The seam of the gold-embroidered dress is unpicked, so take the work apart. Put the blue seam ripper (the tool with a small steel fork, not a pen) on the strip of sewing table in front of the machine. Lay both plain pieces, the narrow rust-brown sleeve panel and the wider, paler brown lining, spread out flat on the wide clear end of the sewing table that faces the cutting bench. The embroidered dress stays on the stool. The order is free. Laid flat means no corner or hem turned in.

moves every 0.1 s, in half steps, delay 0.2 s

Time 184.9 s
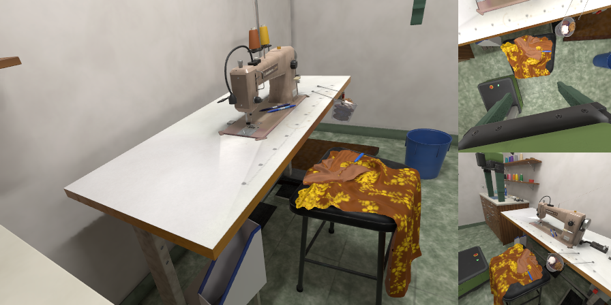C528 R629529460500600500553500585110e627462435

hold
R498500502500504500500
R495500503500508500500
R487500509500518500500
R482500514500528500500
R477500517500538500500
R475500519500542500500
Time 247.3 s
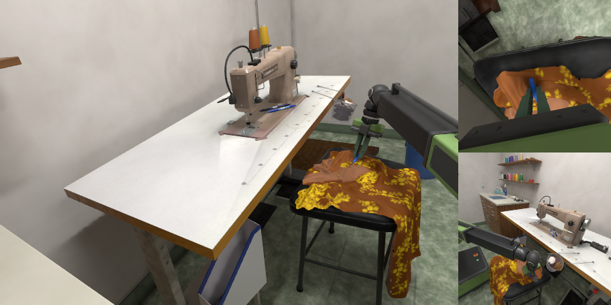C528 R618660504473596489571512430011e633596486

hold
hold
hold
R500500500
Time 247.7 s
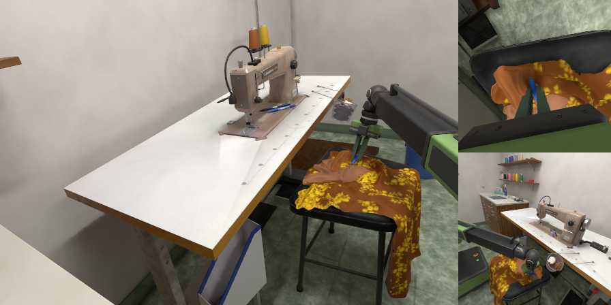C528 R616660502473596488571512431011e631596485

R500492500e502492498
R500478500e502480498
R500468500e502470498
R500472500e502472498
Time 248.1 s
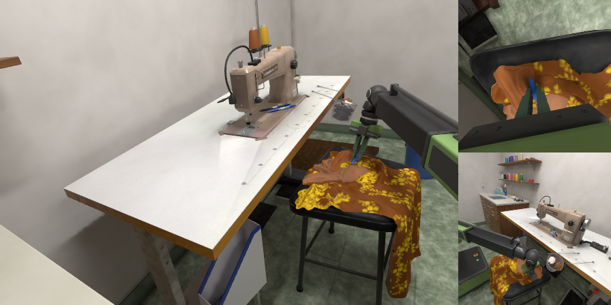C528 R616660502473596488571512431011e631595485

R500484500
hold
hold
R494500491500508500500
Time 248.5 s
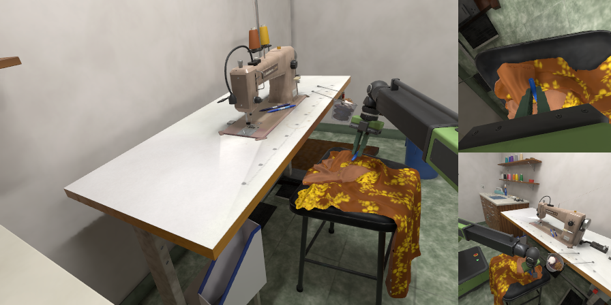C528 R616655502473596488571512431011e631591485

R488500480500518498500
R479502466501528496500
R475502456501536494500
R472502451499540494500
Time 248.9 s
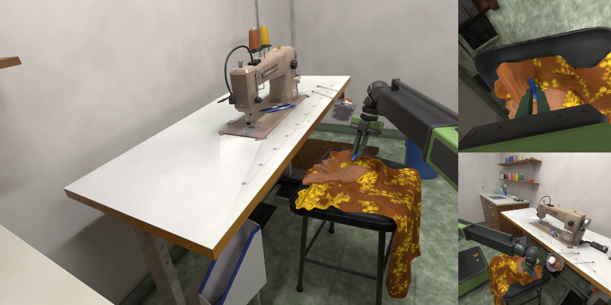C528 R615655500473596490567511427011e630591481

R471502449499544496500
R471502449499544496500
R469502449499544496500
R469502449500544498500
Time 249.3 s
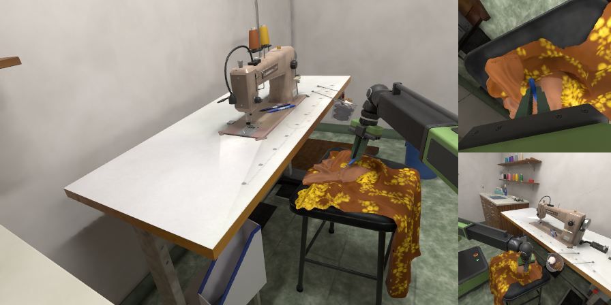C528 R610656492474597496548509413011e625591468

R469502449500544498500
R471500449500544500500
R471500447500542500500
R469500449500542500500
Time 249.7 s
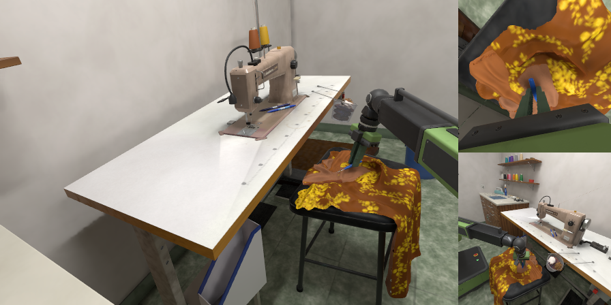C528 R605656484476597502527509404011e621591458

R469498447500544500500
R469498449500544500500
R471498449500544502500
R469498449501542504500
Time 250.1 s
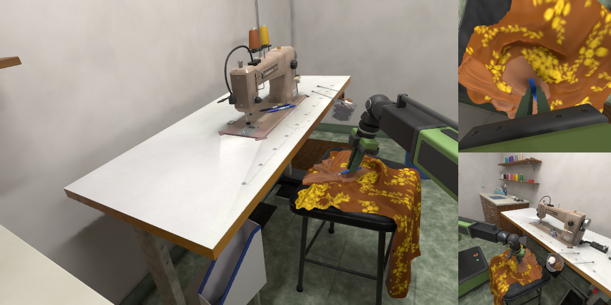C528 R600656474477597509499509400011e614591442

R469498449501544504500
R471498449501544504500
R471498449501542504500
R474498454501536504500
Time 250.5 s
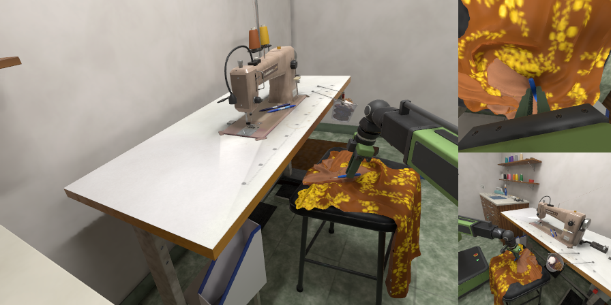C528 R595656467479597514476509403011e610591432

R481498465501528504500
R487498478501518504500
hold
R497500496
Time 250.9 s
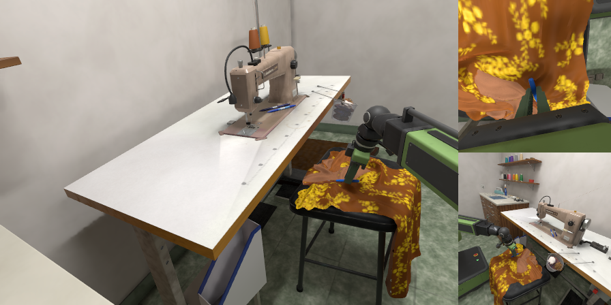C528 R590655459480596520454509412011e605591420

hold
hold
R495500497500510500500
R492502491500518500500
R489502486500524498500
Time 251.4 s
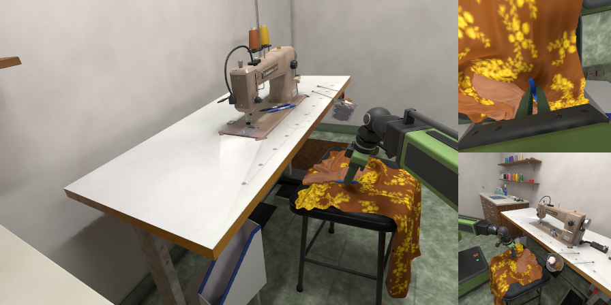C528 R590655458480596520451508413011e605591419

R489500486500524498500
R490500490500518500500
hold
hold
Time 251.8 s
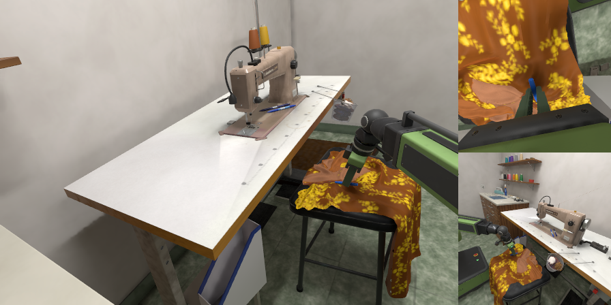C528 R588655456484596523440509420011e601591415

hold
hold
R500504500
R500514500e498514500
R500524500e498524500
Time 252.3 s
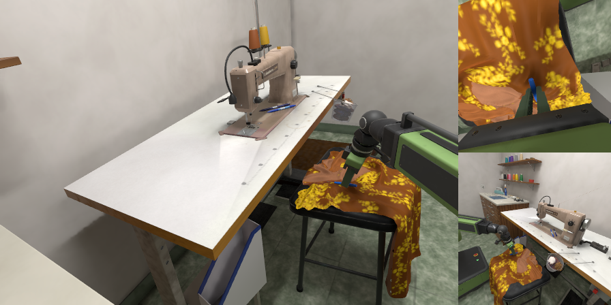C528 R588655455484596523438509422011e601591415

R500528500e498528500
hold
hold
hold
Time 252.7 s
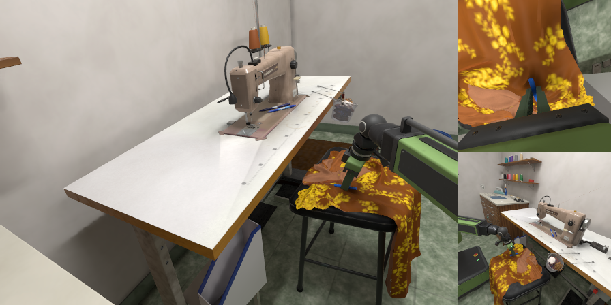C528 R588659455484596523438509422011e601594415

hold
R495500505
R488500511
R482500514
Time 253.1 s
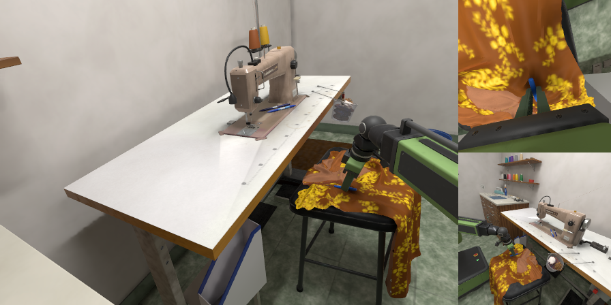C528 R588660455484596523438509422011e601595415

R479500517
R479500517
R477500517
R477500517
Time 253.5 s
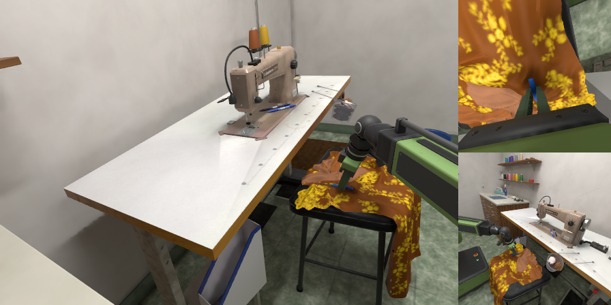C528 R585660458484596523438509422011e598595418

R481500516
R491496508505500503500
R504492499508496509500
R516492501506484509500
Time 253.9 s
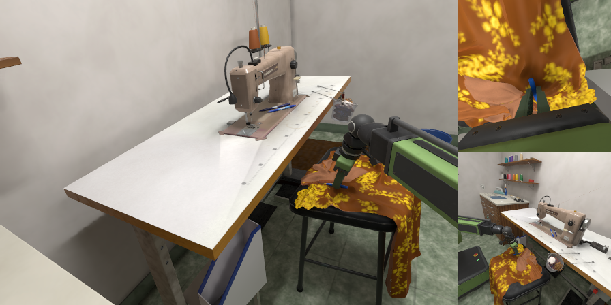C528 R581660461484596523438509422011e596595420

R524494507503472505500
R526498517500464502500
R524500520500460502500
R523500522500458500500
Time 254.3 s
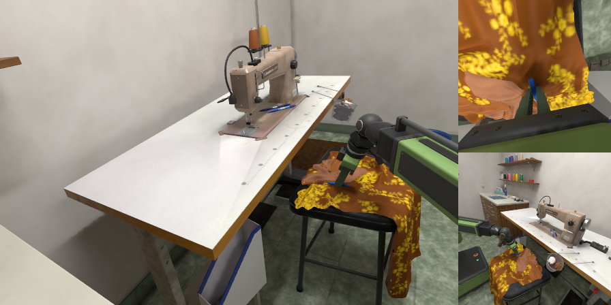C528 R585659461477594524449509415011e602595421

R521500522500458500500
R519498523500458500500
R519498523500458500500
R517498523500458500500
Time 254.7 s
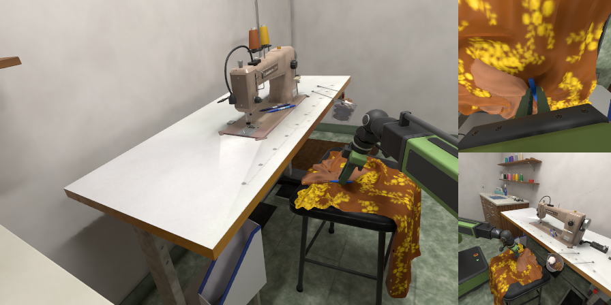C528 R588659465472594518468509406011e607595426

R515500523500458500500
R513500524500458500500
R511500524500458502500
R511500522498458502500
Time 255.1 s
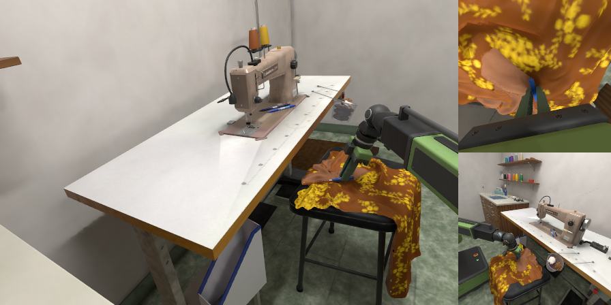C528 R591658468468594511492509401011e612595435

R509500523498458500500
R507498523500458500500
R504500522500460498500
R501504516503472493500
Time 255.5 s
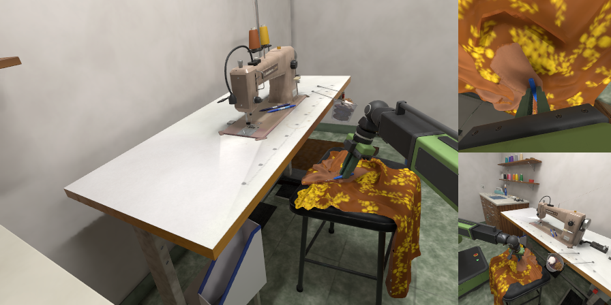C528 R592658473466594501520508402011e615595447

R500510508503486487500
R498510500504496489500
R496506499503500493500
R491502498
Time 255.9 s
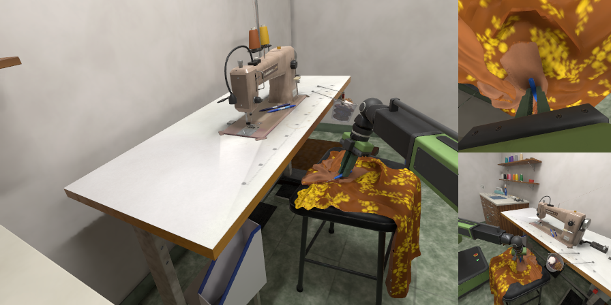C528 R593659475471596498533508406011e612595451

R485500495
R478500494
R476500493
R476500493
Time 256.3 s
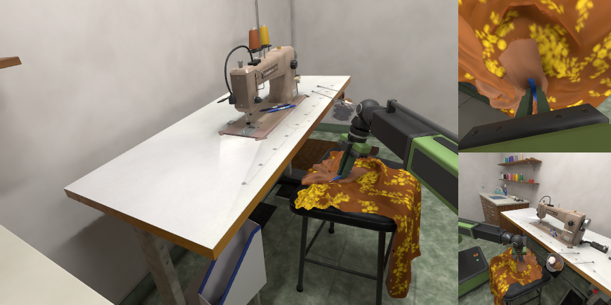C528 R591660474472596499532509406011e610595450

R478498492
R491494498499500504500
R504492501496500511500
R513492503496508511500
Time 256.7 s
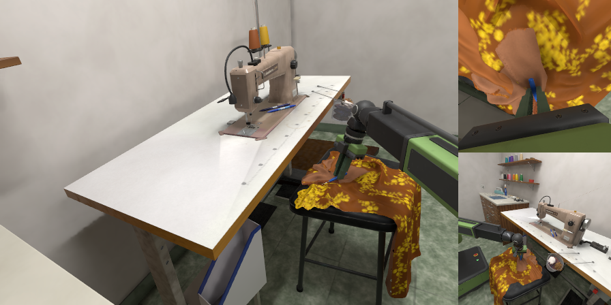C528 R587660473472596499532509406011e607595449

R515494503498518509500
R513496502499526504500
R510498500500528500500
R506504499501520494500
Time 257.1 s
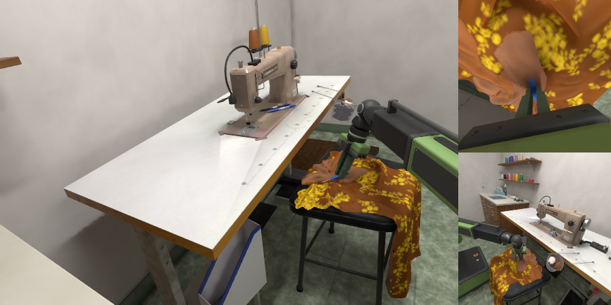C528 R589659473466594500524509403011e612595449

R500508500503512487500
R498508500503504487500
R496506499
R489502498
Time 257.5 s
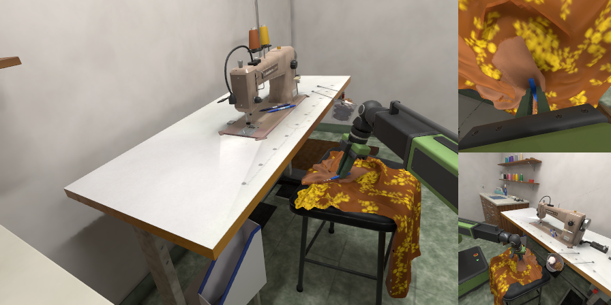C528 R590659473471596504515509402011e610595446

R481500498
R475500497
R473500495
R473500495
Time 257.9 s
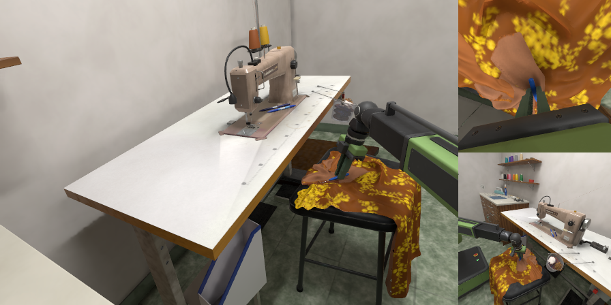C528 R588660473473596504516509402011e608595445

R473500495
R471500496
R471500496
R473500495
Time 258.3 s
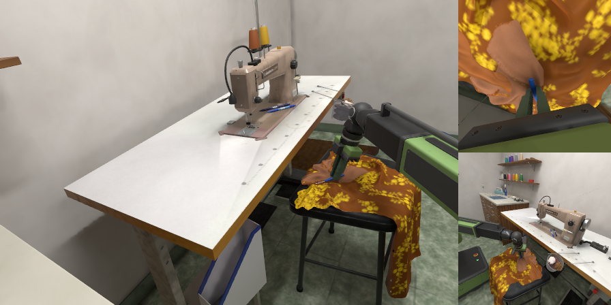C528 R582660472473596504516509402011e603595445

R473500497
R481500498
hold
hold
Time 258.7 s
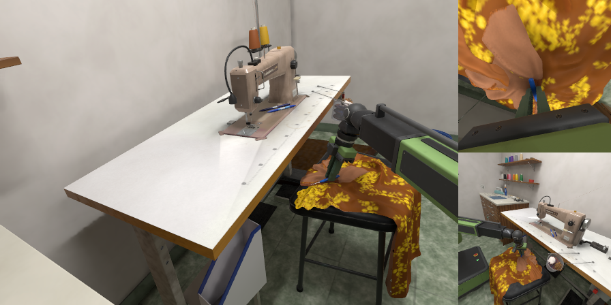C528 R578660472473596504516509402011e599595444

hold
R500500500
R500492500e500492502
R500478500e500480502
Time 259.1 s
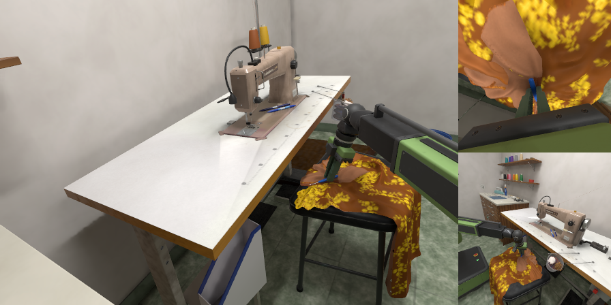C528 R578660472473596504516509402011e599595444

R500470500e500470502
R500472500e498472502
hold
hold
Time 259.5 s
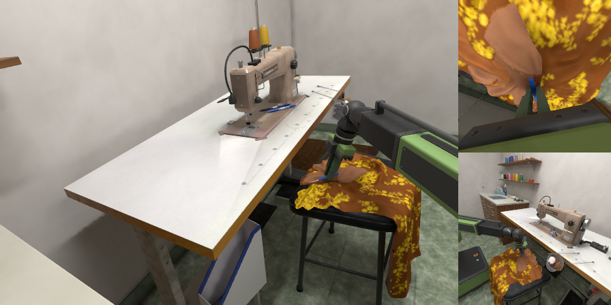C528 R578656472472596504516509402011e599591444

hold
hold
R523498502498508500500
R549498502498516502500
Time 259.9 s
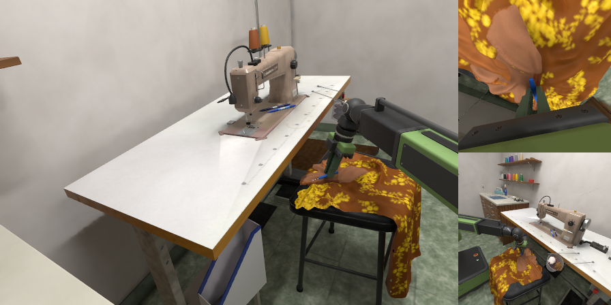C528 R578655472473596504516509402011e599591444

R585498505499528504500
R605498505501534504500
R603496506501534504500
R587498505501528504500
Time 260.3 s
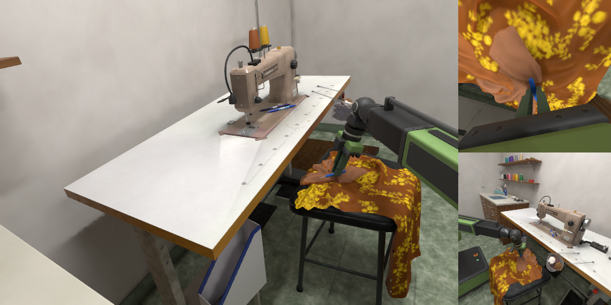C528 R587655472472596506505508400011e605591443

R554498503500518502500
R527500503
R508500500
hold
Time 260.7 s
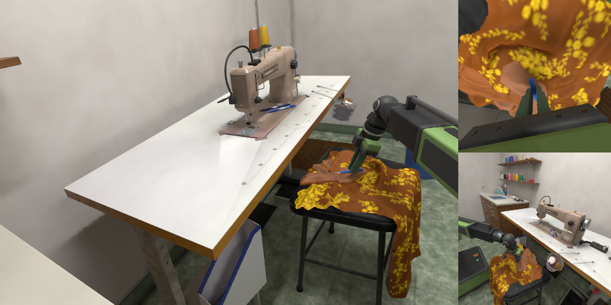C528 R601654473471595511489509401011e619591440

hold
hold
R507500505498506500500
R516500509496514499500
R528502519496526499500
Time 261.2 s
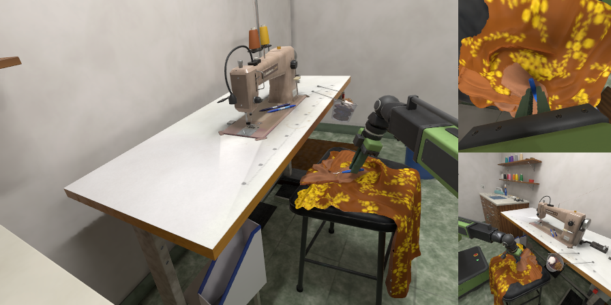C528 R601654473471595511489508401011e620591440

R539502523496534499500
R546504527496540499500
R549502529495542497500
R549502531495542497500
